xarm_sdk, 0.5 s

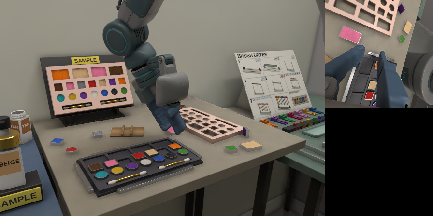R 422 -209 51, -37 -32 -87, -90 37 24, 37. Base. Camera 132 315 291, 51 -80 -31, -84 -55 2
arm.set_servo_cartesian([421.8, -209.1, 51.1, 164.3, -25.2, -105.6])
arm.set_gripper_position(350)
base.move(0.0, 0.0, 0.0)

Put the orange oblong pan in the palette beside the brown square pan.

arm.set_servo_cartesian([494.3, -299.1, 50.8, 166.4, -19.4, -99.9])
